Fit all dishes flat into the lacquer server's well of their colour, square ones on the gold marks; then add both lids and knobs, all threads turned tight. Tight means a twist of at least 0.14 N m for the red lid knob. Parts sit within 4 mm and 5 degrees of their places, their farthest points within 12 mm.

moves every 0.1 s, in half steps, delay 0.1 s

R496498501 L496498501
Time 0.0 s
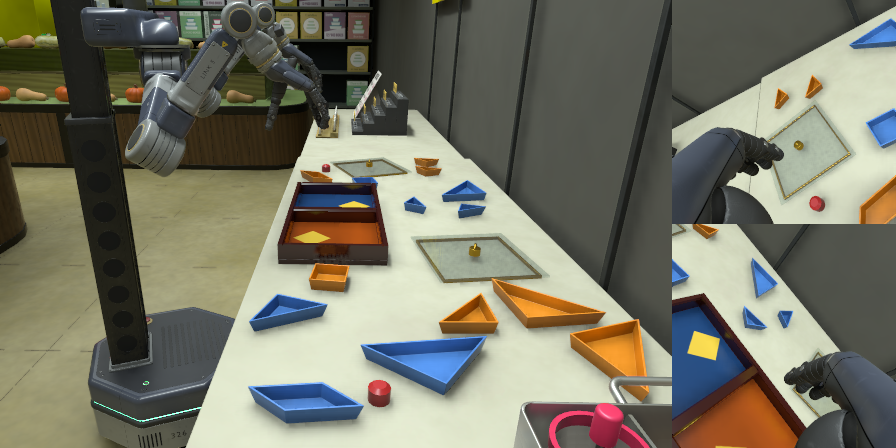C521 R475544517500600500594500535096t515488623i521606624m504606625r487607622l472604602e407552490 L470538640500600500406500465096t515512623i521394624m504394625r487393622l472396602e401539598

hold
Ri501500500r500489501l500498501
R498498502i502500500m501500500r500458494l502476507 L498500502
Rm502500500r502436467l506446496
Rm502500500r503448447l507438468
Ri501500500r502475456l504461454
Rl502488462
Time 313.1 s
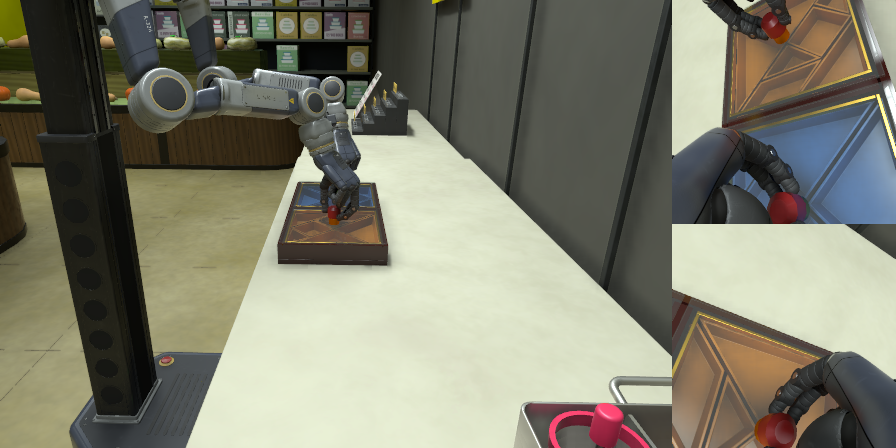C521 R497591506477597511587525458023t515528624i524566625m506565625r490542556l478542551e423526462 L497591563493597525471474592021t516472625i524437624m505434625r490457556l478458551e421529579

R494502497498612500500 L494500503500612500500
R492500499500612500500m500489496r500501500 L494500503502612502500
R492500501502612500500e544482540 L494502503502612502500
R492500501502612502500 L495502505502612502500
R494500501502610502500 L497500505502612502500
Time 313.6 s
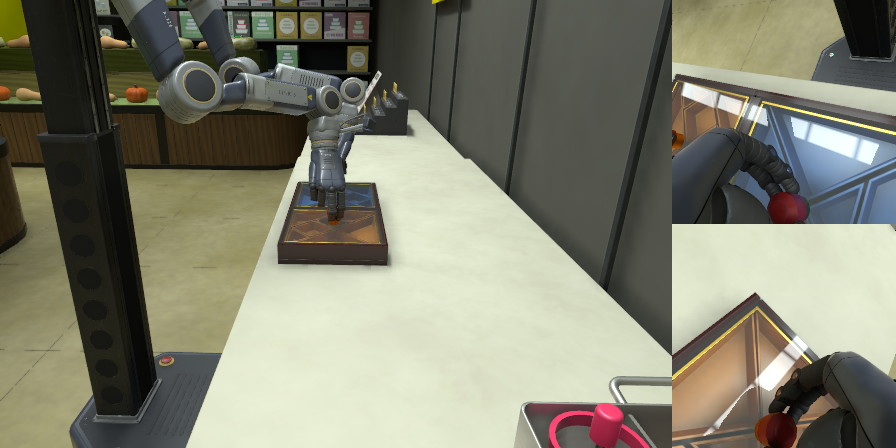C521 R496591506500597525504525403023t515528624i524566625m506565625r490543556l478542551e433523473 L497591564519597518567474569021t516472625i524437624m505434625r490457556l478458551e434523581

R494500503500610500500 L497500505502612502500
R495500505500594500500 L496502503500596500500
R496500503502550500500 L496502501500552500500
R496500501
hold
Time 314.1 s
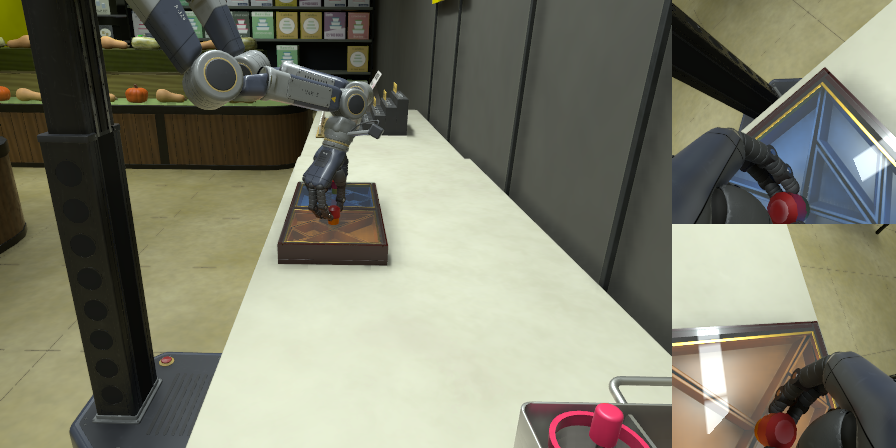C521 R496591507519597517430525434023t515528624i524566625m506565625r490543556l478542551e440519482 L498591564526596497596474494021t516472625i524437624m505434625r490457556l478458551e439521582

R498500498500500500500
hold
hold
L498498500500500500500
hold
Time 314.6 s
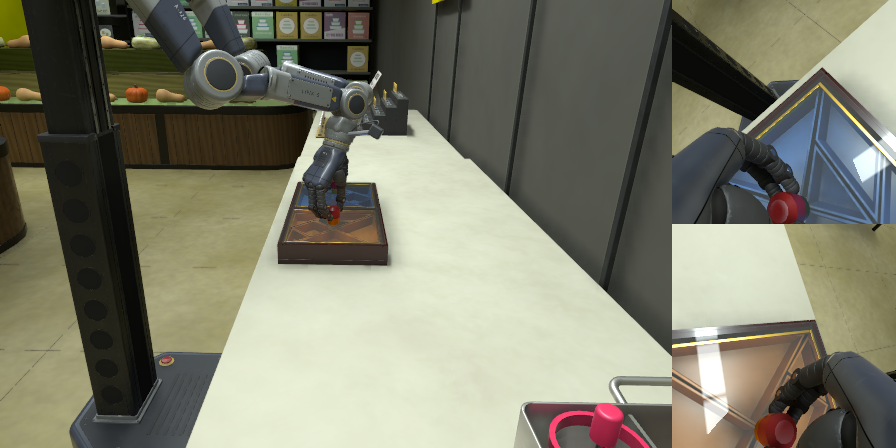C521 R496591507518597517429525434023t515527624i524565625m506565625r490543556l478542551e440519482 L498591564526597497596474493021t515472625i524437624m505434625r490457556l478458551e439521582

hold
hold
L498498500500500500500
hold
Lt499471489m500516493
hold
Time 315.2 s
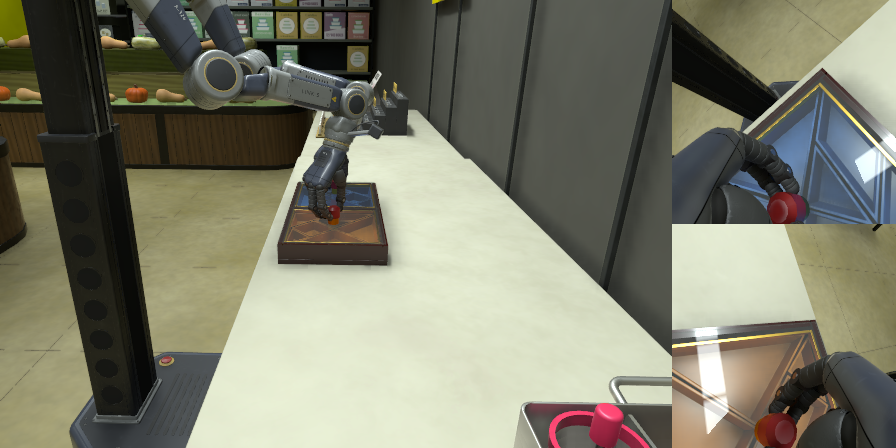C521 R496591507518597517429525434023t515527624i524565625m506565625r490543556l478542551e440519482 L498591564525597496597475494021t515472624i524437624m505433625r490457556l478458551e440520582

Rt502522493i498488496m500492497 Lt499477492i499507498m500513495
Rt501509498i499495499m500497499 Lt500491498i499503500m500505499
Rt500499500i500501500m500501500 Lt501501500i500499500m499500500
Rt500498500i500502500m500502500 Lt501502500i500498500m500498500
Rt500498500i500504500m500503500 Lt501503500i500497500m500497500
Rt500497500i500504500m500504500 Lt500503500i500496500m500496500
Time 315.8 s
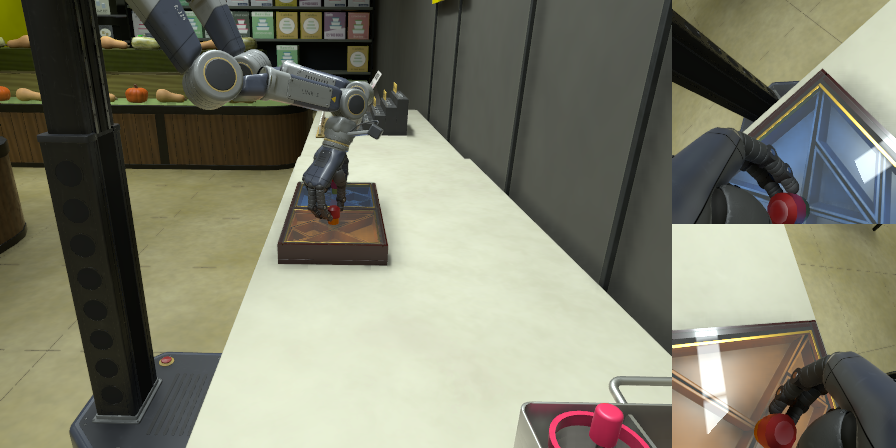C521 R496591507519597517429525434027t515525624i524567625m506566625r490543556l478542551e440519482 L497591564525597497597475494025t514474625i524436625m505432626r490457556l478458551e440520582

Rt500496500i500505500m500505500r500500503l500499501 Lt500505500i500494501m500495500r500502503l500501501
Rt500497500r500498506l500498505 Lt500504500m501498500r500502506l501502505
Rr500499504l500499504 Li500497500r500501505l500502504
Rr500498505l500500505 Lt501500500r500501507l501502506
R498498500500494500500i499500500r500499504l501499504 L498498498502494500500i500499500
